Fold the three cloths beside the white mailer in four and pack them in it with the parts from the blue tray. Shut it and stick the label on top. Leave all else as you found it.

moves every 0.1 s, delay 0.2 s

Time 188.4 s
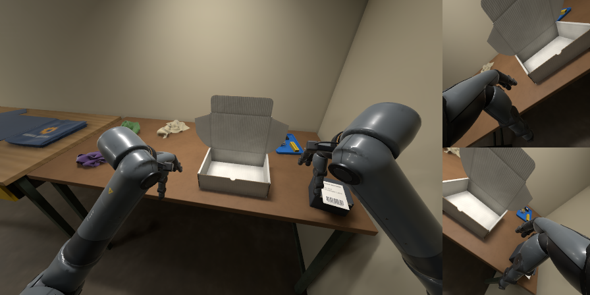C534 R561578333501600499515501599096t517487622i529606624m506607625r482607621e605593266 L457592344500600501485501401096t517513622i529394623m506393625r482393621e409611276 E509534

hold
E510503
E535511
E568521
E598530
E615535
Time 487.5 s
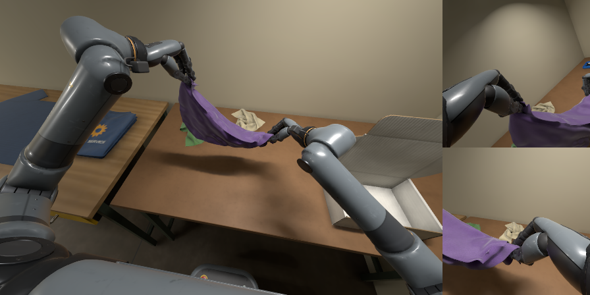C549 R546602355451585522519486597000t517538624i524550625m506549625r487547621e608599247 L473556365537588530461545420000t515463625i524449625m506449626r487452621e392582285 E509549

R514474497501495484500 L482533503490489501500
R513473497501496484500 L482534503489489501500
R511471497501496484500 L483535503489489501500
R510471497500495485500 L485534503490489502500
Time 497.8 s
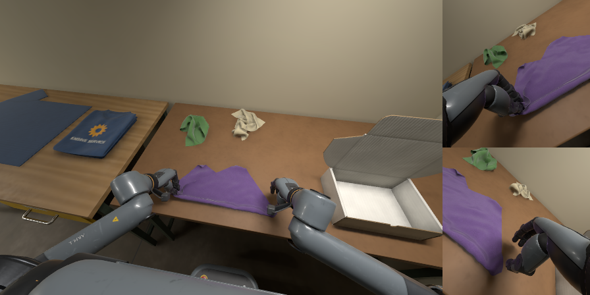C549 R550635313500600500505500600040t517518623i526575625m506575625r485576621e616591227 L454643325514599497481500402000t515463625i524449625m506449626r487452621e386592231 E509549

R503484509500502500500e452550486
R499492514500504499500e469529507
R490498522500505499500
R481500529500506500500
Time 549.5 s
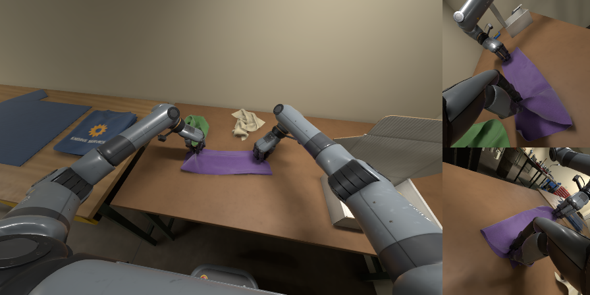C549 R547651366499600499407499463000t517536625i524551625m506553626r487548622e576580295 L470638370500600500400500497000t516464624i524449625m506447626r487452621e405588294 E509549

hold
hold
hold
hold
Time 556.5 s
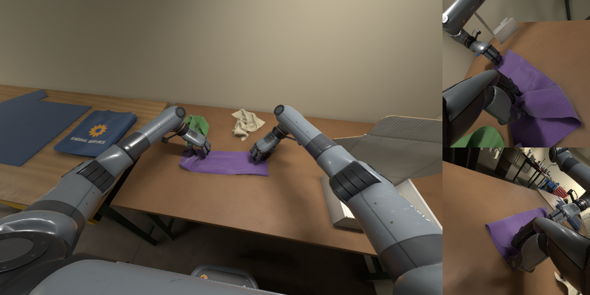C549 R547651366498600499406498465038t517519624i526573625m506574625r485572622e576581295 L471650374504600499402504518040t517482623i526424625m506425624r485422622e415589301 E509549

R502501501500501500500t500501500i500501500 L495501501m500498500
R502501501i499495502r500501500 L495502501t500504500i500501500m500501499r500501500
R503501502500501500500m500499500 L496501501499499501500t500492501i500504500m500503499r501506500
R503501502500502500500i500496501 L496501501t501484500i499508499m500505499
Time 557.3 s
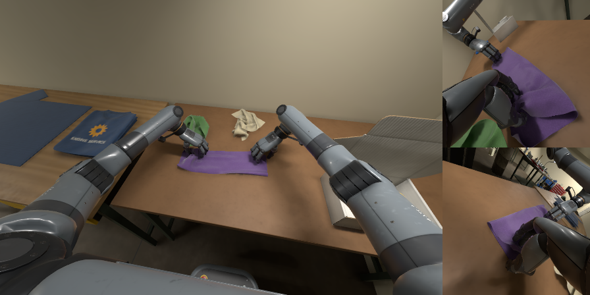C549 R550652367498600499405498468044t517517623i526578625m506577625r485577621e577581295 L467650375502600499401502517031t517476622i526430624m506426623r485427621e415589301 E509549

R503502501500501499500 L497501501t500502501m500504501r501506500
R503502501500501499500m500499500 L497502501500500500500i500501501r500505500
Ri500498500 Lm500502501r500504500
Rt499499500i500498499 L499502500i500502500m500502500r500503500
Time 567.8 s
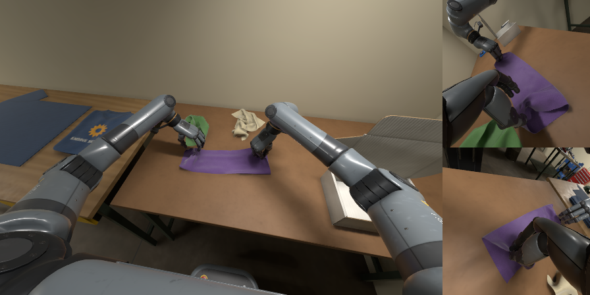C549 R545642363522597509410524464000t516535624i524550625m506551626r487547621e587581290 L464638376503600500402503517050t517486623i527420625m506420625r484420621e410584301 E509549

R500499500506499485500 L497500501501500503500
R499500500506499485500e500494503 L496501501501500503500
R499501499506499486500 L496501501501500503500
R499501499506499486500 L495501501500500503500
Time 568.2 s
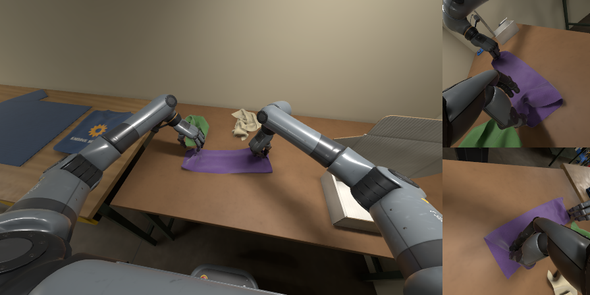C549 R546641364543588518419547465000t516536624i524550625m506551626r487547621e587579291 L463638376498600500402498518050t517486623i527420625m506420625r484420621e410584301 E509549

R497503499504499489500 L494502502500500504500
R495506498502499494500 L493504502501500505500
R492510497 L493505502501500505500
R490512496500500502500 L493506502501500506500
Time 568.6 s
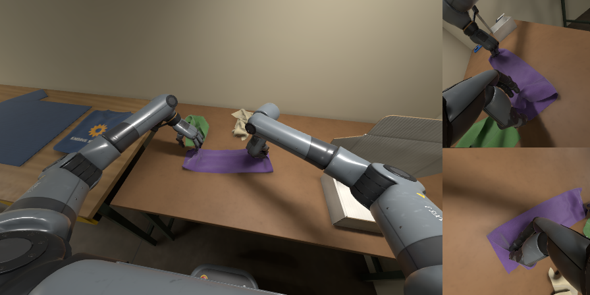C549 R546642364555580524427560468000t516536624i524550625m506551626r487547621e585579292 L460639377493600501402493518050t517486623i527420625m506420625r484420621e410583302 E509549

R488510495497500507500 L494507502501500505500
R488508495495500512500 L495507502501500504500
R492506497494500515500 L497507501501500503500
R498504499494501515500 L498506500501500503500
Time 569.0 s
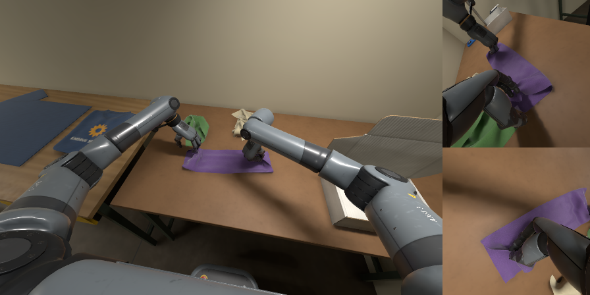C549 R541647362550583522424555466000t516536624i524550625m506550626r487547621e584582291 L457642378486599502403486517050t517486623i527420625m506420625r484420621e410583302 E509549

R503503501494501515500 L498505500
R507502502494501515500 L499504500
R508502503494502515500 L499504500
R510502504494502514500 L499505500
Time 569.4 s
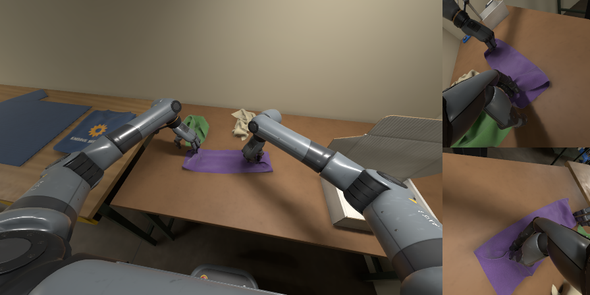C549 R540649361530594513413533463000t516536624i524550625m506550626r487547621e585583290 L456644378483598503403482517050t517486623i527420625m506420625r484420621e411583302 E509549

R512503505494501514500 L499506500
R513504506494500514500 L500507500
R512504506495500511500 L500506500
R509503504497500508500 L499505500
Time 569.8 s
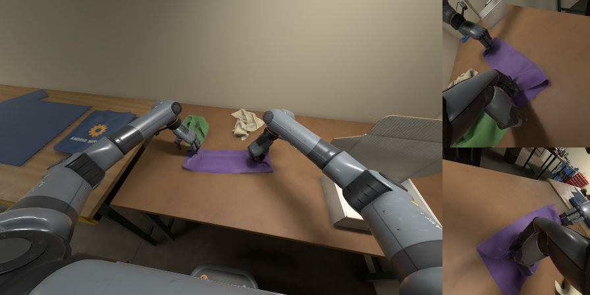C549 R544650363510599504408510463000t516536624i524549625m506550625r487547621e582583291 L456647378483598503403483517050t517486623i527420625m506420625r484420621e411584302 E509549

R505502502498500504500
hold
hold
hold
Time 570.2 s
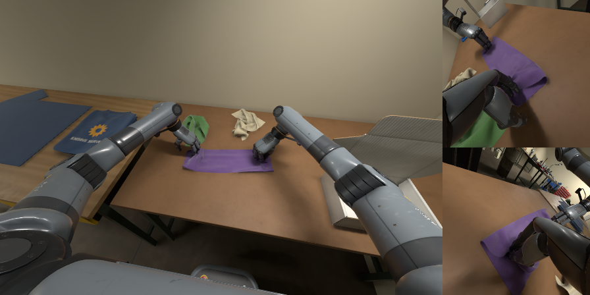C549 R546651365499600500407499462000t516536624i524549625m506550625r487547621e579582294 L456648378483598503403483517050t517486623i527420625m506420625r484420621e412584302 E509549

Lm500501500
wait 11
L498501501
L496501501
L492500502
L490501503
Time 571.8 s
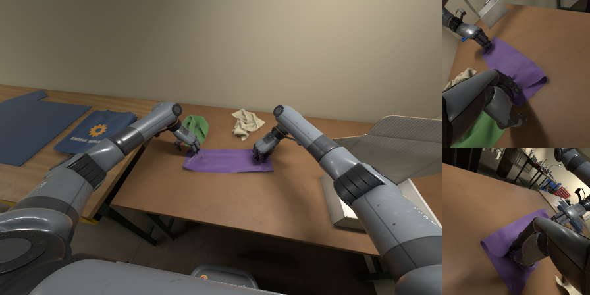C549 R546651365499600500407499462000t516536624i524549625m506550625r487547621e579582294 L455648378483598503403483517050t517486623i527420625m506420625r484420621e411584302 E509549

L489501504m500499500
L489501503
L488501503
L488502503m500501500
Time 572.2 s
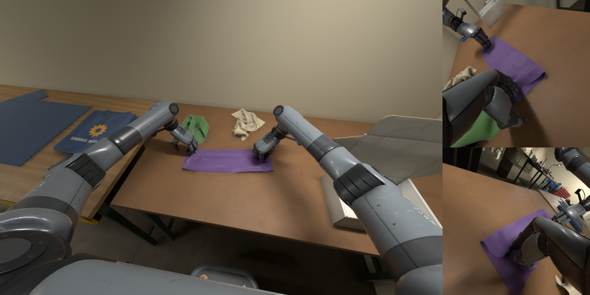C549 R546651365499600500407499462000t516536624i524549625m506550625r487547621e579582294 L450648379483599503403483517050t517486623i527420625m506419624r484420621e411584302 E509549

L488502504m500502500
L489500504
L491501503
L494501502
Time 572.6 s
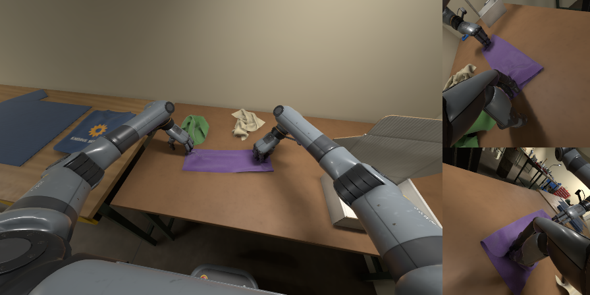C549 R546651365499600500407499462000t516536624i524549625m506550625r487547621e579582294 L446648380483599503403483517050t517486623i527419625m506419624r484420621e411583303 E509549

L498500501
R501502500500500500500
hold
hold
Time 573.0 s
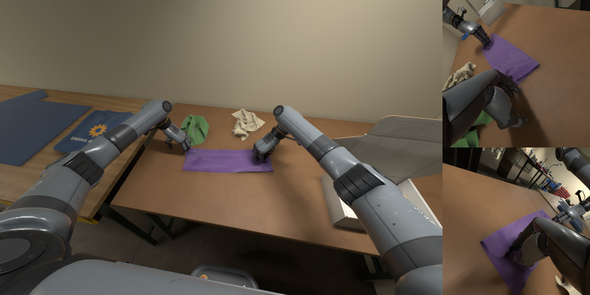C549 R546651365499600500407499462000t516536624i524549625m506550625r487547621e579582294 L444649381483598503403483517050t517486623i527420625m506420624r484420621e411583303 E509549

hold
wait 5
R502500500500501498500 L499497500
R503499501501502496500 L498494500
R505498501502502494500 L497491499
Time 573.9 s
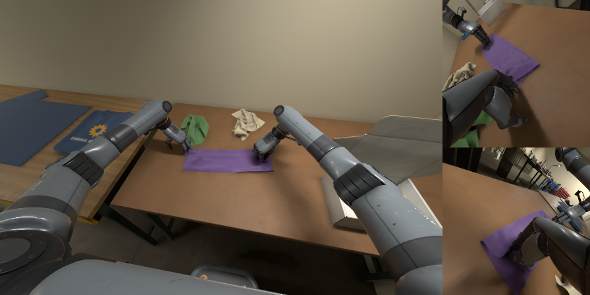C549 R547650365499600500407499463000t516536624i524549625m506550625r487547621e580582293 L444648381483598503403482517050t517486623i527420625m506420624r484420621e410583302 E509549

R506496501502502494500 L496488497
R506497501501502496500 L495486497500499499500
R506499502501502498500 L495486497500498498500
R507500502500502499500 L495487497499496497500
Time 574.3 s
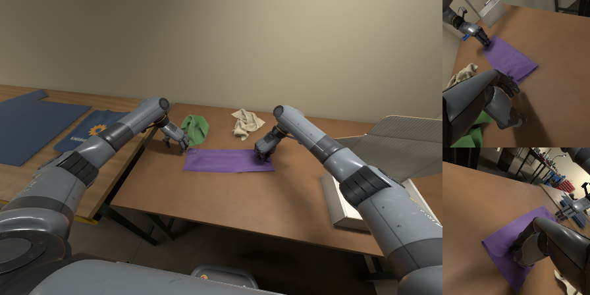C549 R549649365507600502406507466000t516536624i524549625m506550625r487547621e582582292 L442643380483599503403483517050t517486623i527420625m506420625r484420621e407581301 E509549

R507500502500502501500 L494487497499495496500
R506500502500502502500 L495487496499495496500
R507501502499502502500 L495487496500495497500
R505501502499501502500 L497490496500496497500
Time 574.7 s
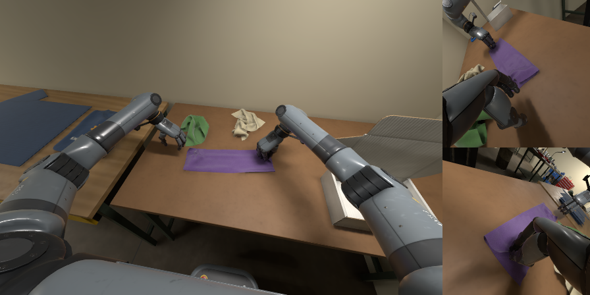C549 R552650366506600502405506469000t516536624i524549625m506550625r487547621e583581292 L440637378489599501401489510050t517486623i527420625m506420624r484420621e403580298 E509549

R503501501 L497493498500497498500e493495496
L499497499499498499500
R501501500
hold
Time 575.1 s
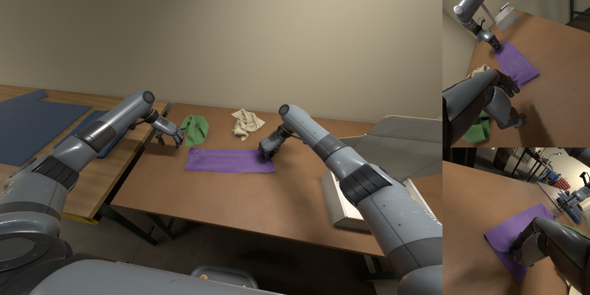C549 R553650367504600501405504469000t516536624i524549625m506550625r487547621e582581293 L439635377491600500401491505050t517486623i527420625m506420624r484420621e400579296 E509549

hold
hold
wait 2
R500502500499500503500
R500503500499500506500
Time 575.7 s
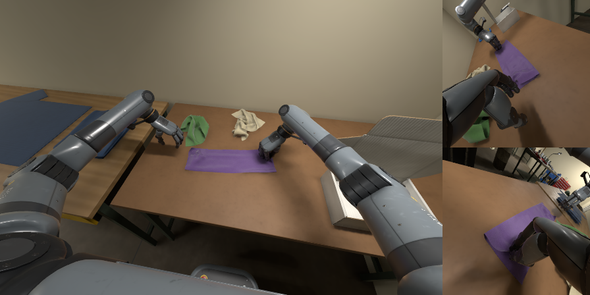C549 R554650367504600501405504469000t516536624i524549625m506550625r487547621e582581293 L439635377491600500401491506050t517486623i527420625m506420624r484420621e400579296 E509549

R500503500
hold
hold
R500501500
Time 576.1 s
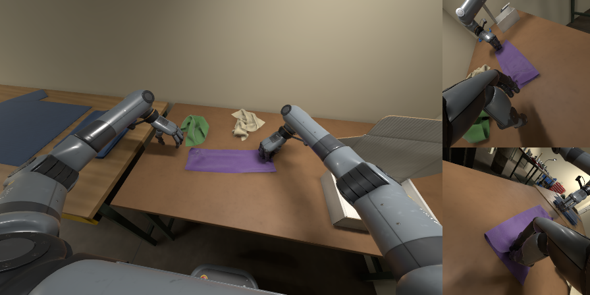C549 R553651367499600500405499469000t516535624i524549624m506549625r487547621e580581293 L439635378491600500401491506050t517486623i527420625m506420624r484420621e400579297 E509549

Rt502518494i499491497m500496498r500502500
Rt501505497i501506501m500508500r499508501
Rt501485500i502523502m500525501r498526502
Rt501473500i503530500m500529501r497536501
Ri502526499m500520499r498526499
Ri502520497m500515498r499511498
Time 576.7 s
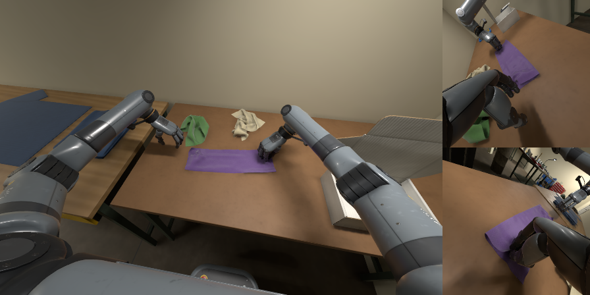C549 R553651367499600500405499469017t517530624i525562626m506565626r486564623e580581293 L439635377491600500401491506050t517486623i527420625m506420624r484420621e400579296 E509549

Ri501509499m500509499r500503498
Ri500502500m500505500
hold
Rm500499500r500501500
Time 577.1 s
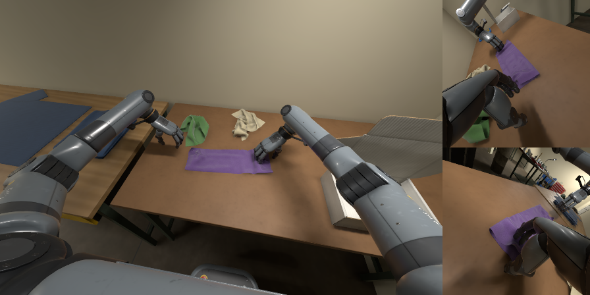C549 R553651367499600500405499469059t517510624i527586624m506585624r484583621e580581293 L439635377491600500401491506050t517486623i527420625m506420624r484420621e400579296 E509549

Ri500499500
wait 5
R501500500
R502500500499501500500
R503500501
R503500501500501500500
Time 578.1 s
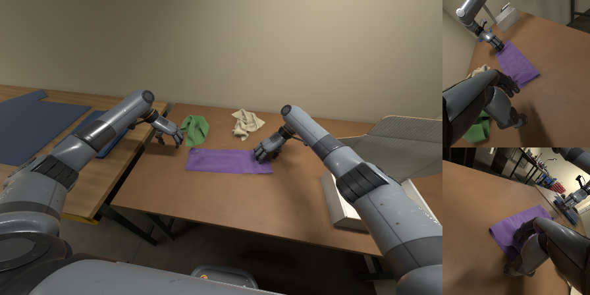C549 R554651367499600499405499470059t517509624i527584625m506584624r484584621e580581294 L439635377491600500401491506050t517486623i527420625m506420624r484420621e400579296 E509549

R503500501500501500500
R503500500500502500500
R503500500
R503501500500501500500
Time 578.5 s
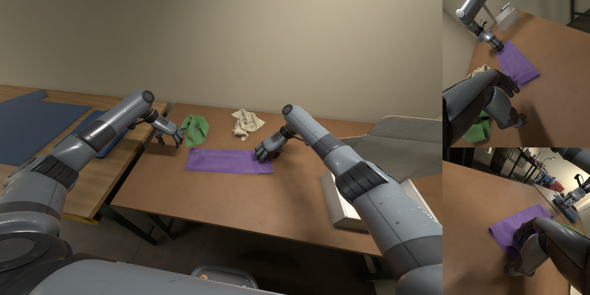C549 R555651367499600499404499472059t517509624i527584625m506584624r484584621e580580294 L439635377491600500401491506050t517486623i527420625m506420624r484420621e400579296 E509549

R503500501500501500500
R503500501500501500500
R503500501500501500500
R503500501500501500500
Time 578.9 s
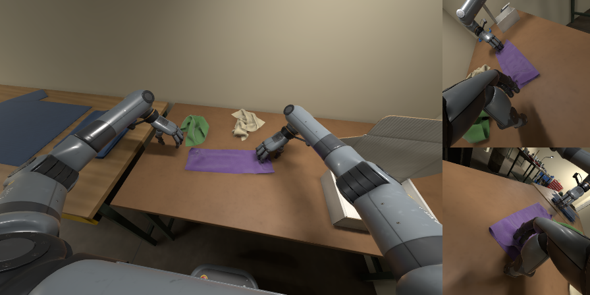C549 R557651367499600499404499473059t517509624i527584625m506584624r484584621e580580294 L439635377491600500401491506050t517486623i527420625m506420624r484420621e400579296 E509549

R503500501500501500500
R503500501500501500500
R503500500500501500500
R502500500500501500500
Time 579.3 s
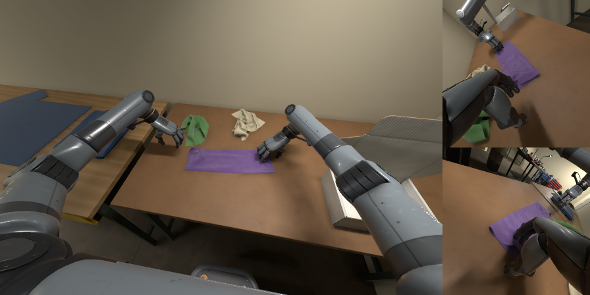C549 R558651368499600499403499475059t517509624i527584625m506584624r484584621e580580294 L439635377491600500401491506050t517486623i527420625m506420624r484420621e400579296 E509549

R502500500
hold
hold
hold
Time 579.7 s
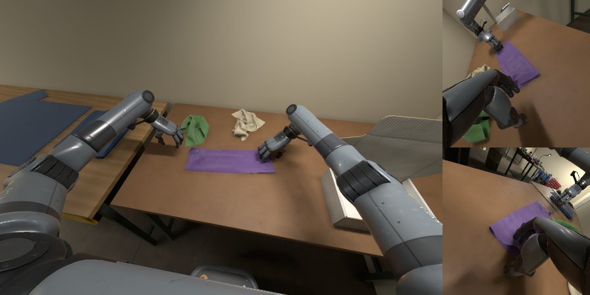C549 R558651368499600499403499476059t517509624i527584625m506584624r484584621e580580294 L439635377491600500401491506050t517486623i527420625m506420624r484420621e400579296 E509549

R498494499500501500500
R497488498
R495483496501502499500
R492479495501503499500
R489481494500503500500e518500490
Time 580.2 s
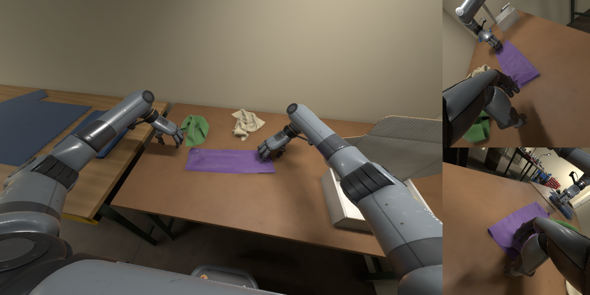C549 R557647367500600500403500477059t517509624i527584625m506584624r484584621e585581291 L439635377491600500401491506050t517486623i527420625m506420624r484420621e400579296 E509549

R487483494500503500500
R484486495500504500500 L499500500
R481488496500505500500
R479490496499506500500
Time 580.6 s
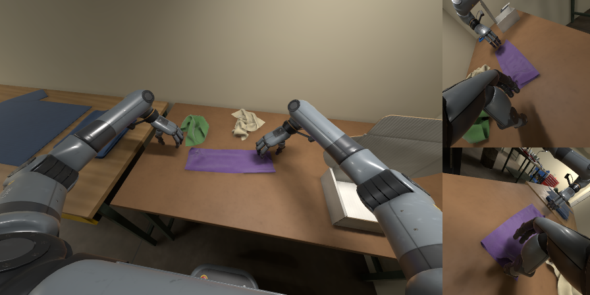C549 R551639365500600501402500482059t517509624i527584625m506584624r484584621e592581287 L439634377491600500401491506050t517486623i527420625m506420624r484420621e400579296 E509549

R477491496500506501500
R479494497500504501500
R484497498500503500500
R491499499
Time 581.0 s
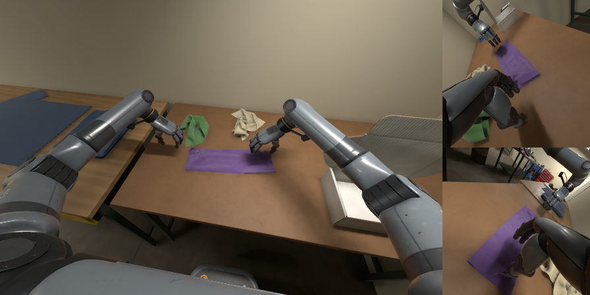C549 R542636363500600500400500490059t517509624i527584625m506584624r484584621e593582286 L439634377491600500401491506050t517486623i527420625m506420624r484420621e400579296 E509549

hold
hold
hold
R494500500500501500500t500504500i499495500m500495500r500495500
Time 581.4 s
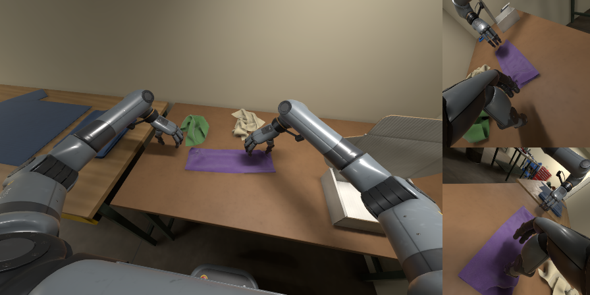C549 R540635363501600500400501492059t517509624i527584625m506584624r484584621e592583286 L439634377491600500401491506050t517486623i527420625m506420624r484420621e400579296 E509549

R485501501500502500500
R476502501500503500500t500504500i500495500m500495500r500495500
R471502502500505500500t500504500
R469504502500505500500i500498500m500499500
R470505502500505500500t500501500
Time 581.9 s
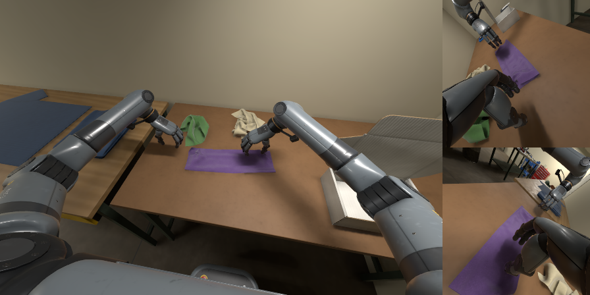C549 R532636363501600500400501495049t517513624i526579625m506579624r485579621e589584287 L439634377491600500401491506050t517486623i527420625m506420624r484420621e400579296 E509549

R471507502500505500500t500502500i500498500m500499500
R472508502501504500500t500501500i500501500m500500501e488502505
R475513502501502500500i500501500m500500501
R477516502m500501500
